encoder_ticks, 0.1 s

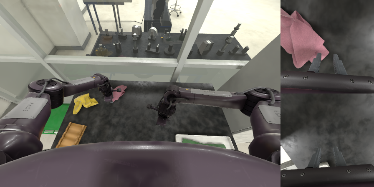R joints 60 40 -96 110 -73 -30 87, 335 -129 947, 0 0 -100, 94 -34 0, 32. L joints 64 25 -109 50 -48 -3 32, 550 239 839, 8 1 -100, -100 -5 -8, 31. Torso joints 925. Base. Head 0 58. Camera 126 0 1622, 53 0 -85, 0 -100 0
2736,2506,954,3303,1218,1708,3034,32,2778,2333,810,2622,1497,2012,2413,31,925,0,0,2048,2048,2707

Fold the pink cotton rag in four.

2736,2506,954,3303,1218,1709,3033,32,2762,2313,807,2581,1513,2022,2402,34,925,0,0,2048,2048,2707
